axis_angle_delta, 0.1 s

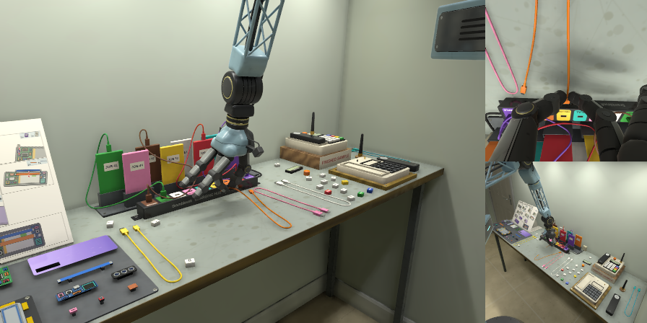R 543 543 878, 14 12 -98, -56 83 2, 1, tips 0 -11 176, 30 126 156, 0 13 179, -30 129 153. Base. Camera -398 589 1231, 95 -9 -29, -9 -100 0

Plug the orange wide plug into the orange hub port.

position: 0.5 0.5 0.1; rotation: -0.59 0.80 0.00 11.4; gripper: 0.0; thumb: 0.0 0.6 -0.2; index: 0.0 0.1 -0.1; middle: 0.0 -0.9 -0.3; ring: 0.0 0.0 0.0
base: 0.0 0.0 0.0
